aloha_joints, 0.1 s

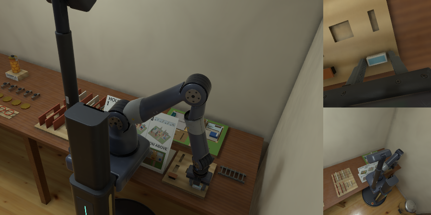R joints 84 59 103 35 21 -118, 144 -372 19, 21 1 -98, 1 -100 0, 54. Torso joints 591. Base. Camera -732 -497 1062, 76 30 -57, 42 -90 8
[1.468, 1.029, 1.789, 0.606, 0.368, -2.056, 0.49, 0.591, 0.000, 0.000, 0.000]

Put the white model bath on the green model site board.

[1.469, 1.043, 1.786, 0.622, 0.359, -2.072, 0.49, 0.591, 0.000, 0.000, 0.000]
